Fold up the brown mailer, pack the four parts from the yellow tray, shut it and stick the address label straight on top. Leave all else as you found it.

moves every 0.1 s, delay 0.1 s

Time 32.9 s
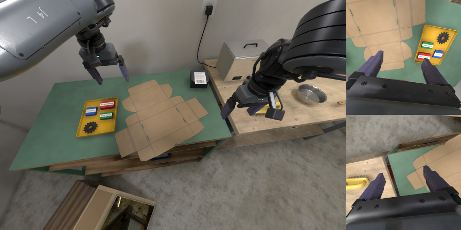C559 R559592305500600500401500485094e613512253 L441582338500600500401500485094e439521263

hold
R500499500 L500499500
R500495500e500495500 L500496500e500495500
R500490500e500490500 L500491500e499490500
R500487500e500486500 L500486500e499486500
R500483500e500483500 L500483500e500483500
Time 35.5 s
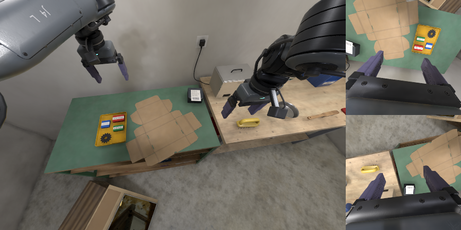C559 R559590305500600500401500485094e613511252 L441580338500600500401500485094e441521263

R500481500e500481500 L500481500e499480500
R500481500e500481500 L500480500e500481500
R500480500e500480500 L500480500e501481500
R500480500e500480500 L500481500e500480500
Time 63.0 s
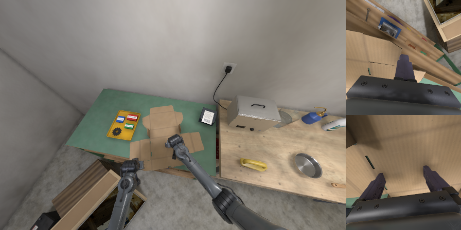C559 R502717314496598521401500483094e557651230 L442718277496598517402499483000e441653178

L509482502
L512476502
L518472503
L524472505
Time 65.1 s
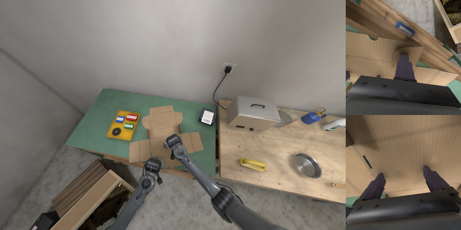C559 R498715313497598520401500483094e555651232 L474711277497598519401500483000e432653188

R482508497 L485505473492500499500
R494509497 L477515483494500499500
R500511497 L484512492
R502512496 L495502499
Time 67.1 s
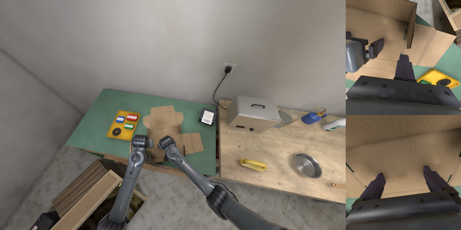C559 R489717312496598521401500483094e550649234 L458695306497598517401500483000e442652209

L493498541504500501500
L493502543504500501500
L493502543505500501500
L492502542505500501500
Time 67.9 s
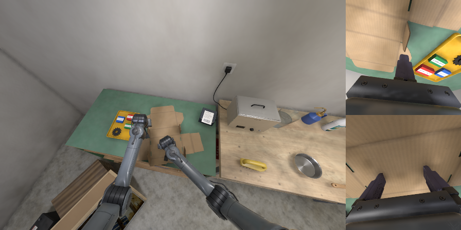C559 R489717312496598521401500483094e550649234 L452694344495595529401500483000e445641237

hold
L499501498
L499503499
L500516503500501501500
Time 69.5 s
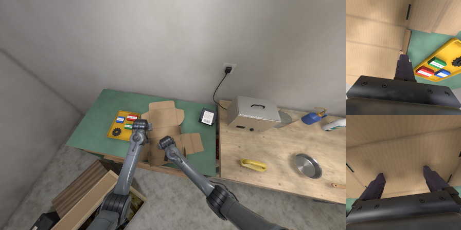C559 R489717312496598520401500483094e550650233 L454695334495595532401500486000e444647227

L505515461
L504516467
R503510495 L503516472
R506493492 L502511483
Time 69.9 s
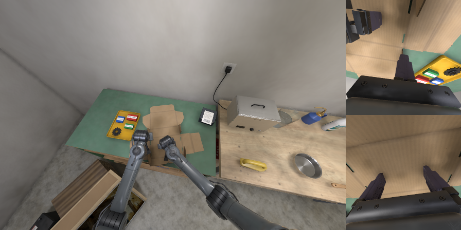C559 R489717312496598521401500483094e550649234 L456700317495595531401499486000e441652210

R510474489499500502494 L501504494
R513459492501500502500
R515458493501500501474
R519469491502501500500
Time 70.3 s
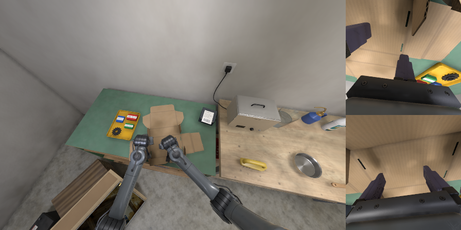C559 R493707309495598521401498483094e556651230 L457702314495595530401500486000e440652209

R522480491503501500467
R524486492503501500500
R524487492503501500475
R523488493503501500500
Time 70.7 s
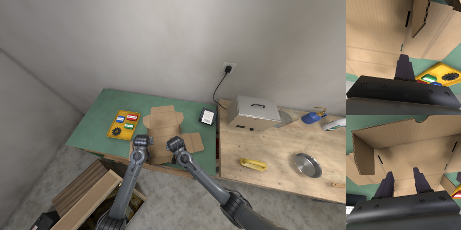C559 R502696305495597525401499484048e566653226 L457702314495595530401500486000e440652209

R523489492503500500475
R523489492503500500500
R523491493502501499485
R523506496498501499500
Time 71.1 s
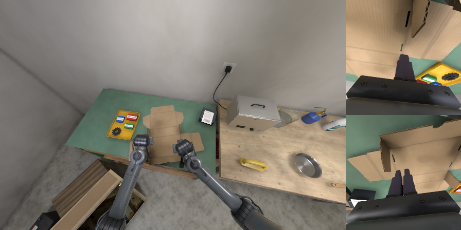C559 R514690301495595530401499485002e579652220 L457702314495595530401500486000e440652209

R521520500494501499500
R510520509494500499500
R501513521496500499500
R496510527496500499500
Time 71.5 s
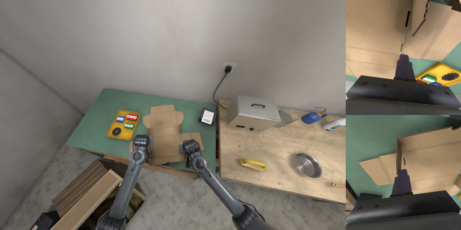C559 R520696302496597524401500486000e574653216 L457702314495595530401499486000e440652209

R496513525495500499500
R495518523494500499500
R496520522493500499500
R497513514
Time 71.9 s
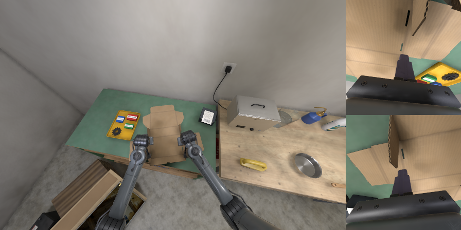C559 R519702313498599516401500486000e563653225 L457702314495595530401499486000e440652209

R499504504499500500500
hold
hold
R515496498 L499483507
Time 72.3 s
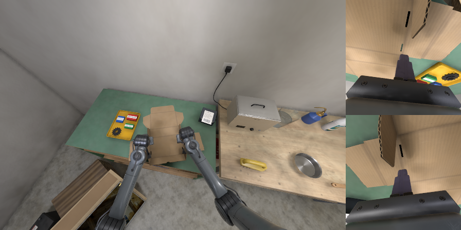C559 R518706317498599512401500486000e559652229 L457702314495595530401499486000e440652209

R529492492502500500500 L498469515
R526492481504500500500 L498474527
R511495470506500501500 L496488535
R490497471505500501500 L494497540
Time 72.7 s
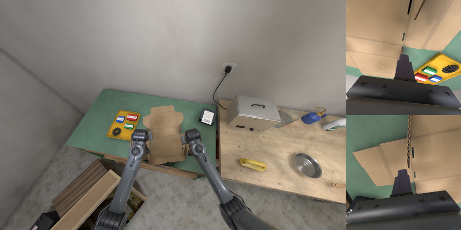C559 R526703312498599515401500486000e565653222 L456693321495595530401500486000e441650216

R477498482503500500500 L493501542
R479497510 L493501544501500500500
R485498533500500500517 L494501540
R480500532 L497500525
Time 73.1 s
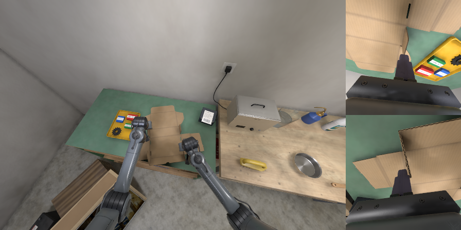C559 R520702306497598521401500486000e570653219 L453693339495595530401500486000e445644233

R472504518500500500536
R468508504
R467509499500500501540
R469510497500500501528
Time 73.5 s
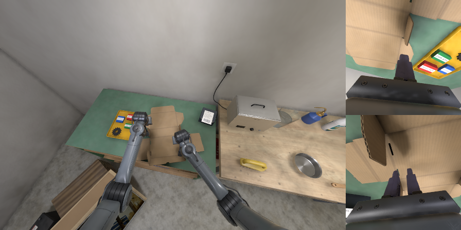C559 R509703315498598520401501486028e561652230 L452693345495595530401500486000e445640239

R472512496500500500533
R476515496500500501500
R479516496500500501524
R480518495500500501500
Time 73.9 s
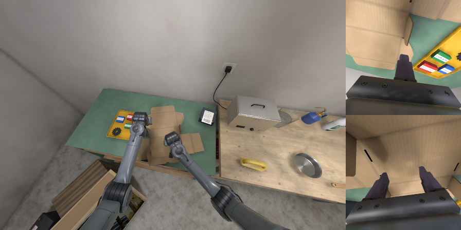C559 R497709314497598520401500486075e555650233 L452693345495595531401500486000e445640238

R482518497
R489513498
R497510498
R501511497
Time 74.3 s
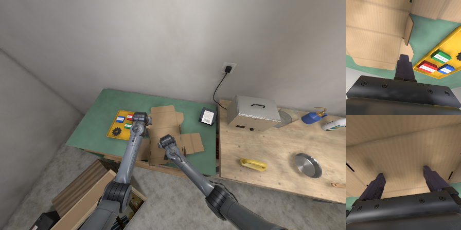C559 R489716313496598520401499486094e549649233 L452693345495595531401500486000e445640238

R501512496
R501513495
L499501499
hold
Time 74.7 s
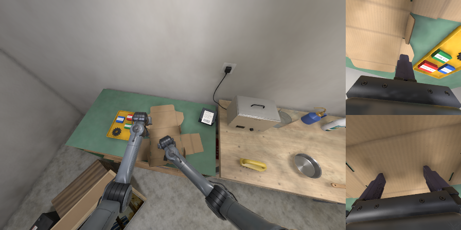C559 R489717312497598521401500486094e549649234 L452693346495595531401500486000e445640238

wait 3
L499500498
L498500497
hold
hold
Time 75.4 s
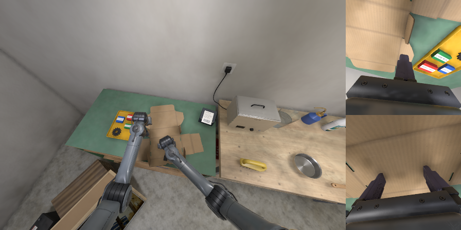C559 R489717312497598521401500486094e549649234 L452693345495595531401500486000e445641238

hold
L499515501
L499529504
L499534504500501500500
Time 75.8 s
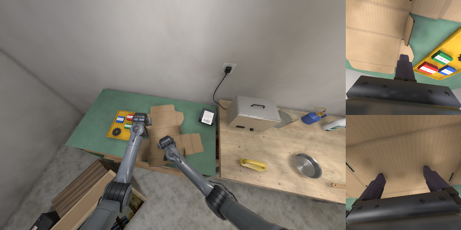C559 R489717312497598521401500486094e549649234 L452697346495595531401500486000e445640239

L499530504
L500516498
L501499490
L501488484
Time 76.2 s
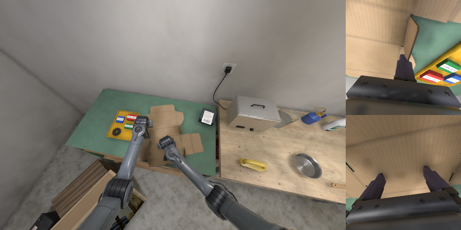C559 R489717312497598521401500486094e549649233 L452707347496595531401500487000e446638241

L502484480
L502484476
L503487471
L504492467500500500500
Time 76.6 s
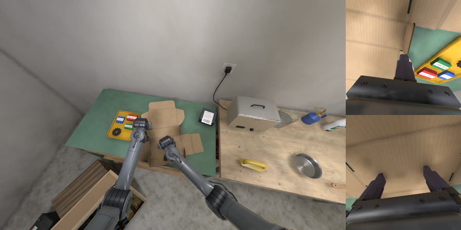C559 R489717312497598521401500486094e549649233 L453699339495595532401500486000e445644233

L504497465502500500500
L504506462503500501500
L504512462504500501500
L503517464505500501500
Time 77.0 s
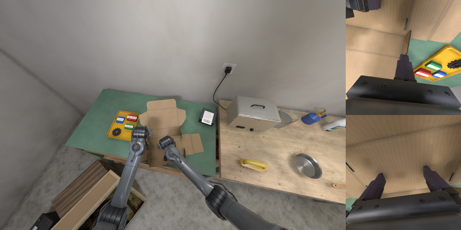C559 R489717312497598521401500486094e549649233 L455695326495592538401500487000e442650218

L503520468505500501500
L502517480
L500510493
hold
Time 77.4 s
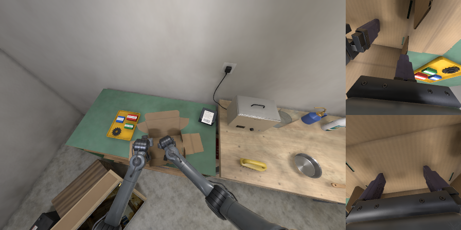C559 R489717312497598521401500486094e549649234 L456700316494590543401500487000e437653204

hold
R505493492
R508473490499500502460
R511457492501500502460
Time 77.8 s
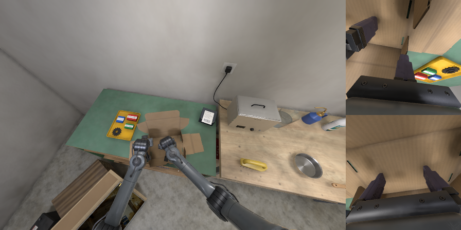C559 R491714310497598520401499486094e551650233 L456700316494590543401500487000e437653205

R513456493501500501460
R517467491502500500500
R521477490503500500500
R523484489504500500460
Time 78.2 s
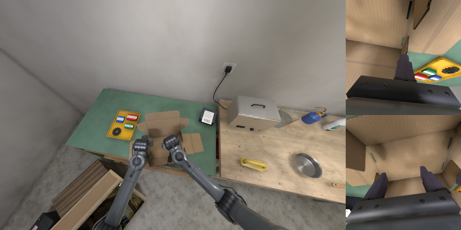C559 R497698307495597523401498486072e560652230 L456700316494590543401500487000e437653205

R523486490504500500460
R522487491504501500460
R522487491504501500464
R522488491504500499500
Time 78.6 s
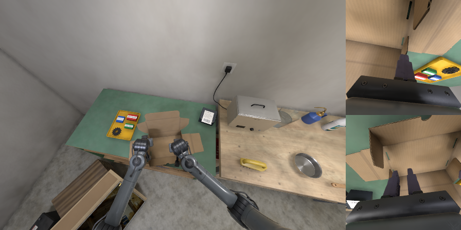C559 R507691303495595529401499486015e572652226 L456700316494590543401500487000e437653205

R523490491503500499500
R527501490499500500500
R530512490496500499500
R519518494495500499500
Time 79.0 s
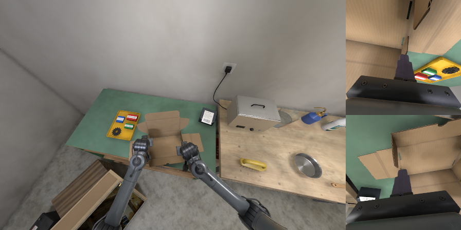C559 R518690298495595530401500486000e582652220 L456700316494590543401500487000e437653205

R506519502495501499500
R497515513495501499500
R496510524497500499500
R496514526496500499500
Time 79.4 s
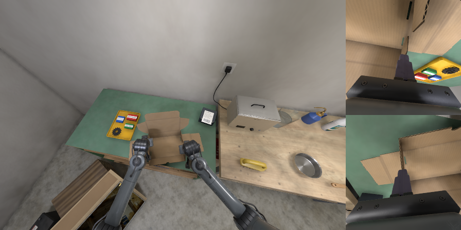C559 R520696303497597524401500487000e574653218 L456700316494590543401500487000e437653204

R495518525494500499500
R495525524492500499500
R496528521492500499500
R498521510494500499500
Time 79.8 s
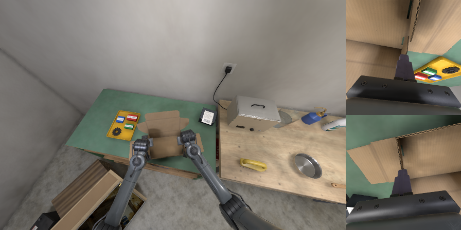C559 R518702314498599516401500487000e564653225 L456700316494590543401500487000e437653204

R499511501
hold
L500509495499500500500
hold
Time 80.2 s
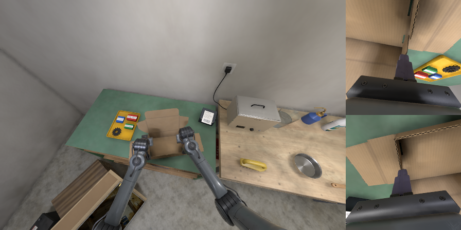C559 R517703316498599512401500487000e560652229 L456699317494589544401500487000e437653205

R502508498
R503501492
R504494486 L499509496
R502495487 L499509496
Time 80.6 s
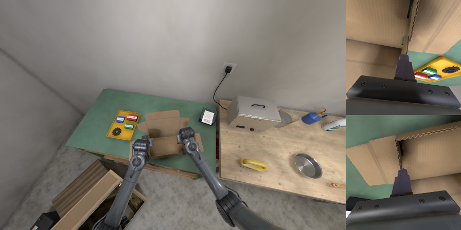C559 R518702314498599512401500487000e560652228 L456700316494590544401500487000e437653204

R501500494 L499510495
L499511495
L500511496
L499509497
